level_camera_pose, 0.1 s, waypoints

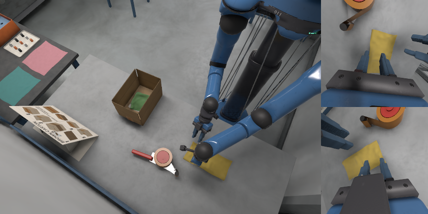R 153 1112 334, -25 82 -52, -68 24 70, 32. L 140 1095 218, -2 100 8, 51 -6 86, 32. Base. Camera 1239, -4 90 43, 100 5 0
R538778333475582448432524570032 L535774305498600508551494586032 B500500500

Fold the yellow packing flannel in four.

R536777333473583450419509558032 L525776310498600508551494586032 B499500500
